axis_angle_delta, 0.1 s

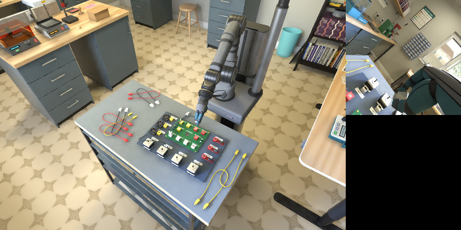R 472 83 1037, 36 3 -93, 91 20 36, 6, tips 13 26 104, 13 53 105, 6 37 54. Base. Camera 1006 405 1758, -51 -45 -73, -62 78 -5

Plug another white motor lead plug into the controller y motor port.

gripper: 0.0; thumb: 0.0 0.6 -0.1; index: 0.1 -0.7 -0.1; middle: 0.0 0.0 0.0
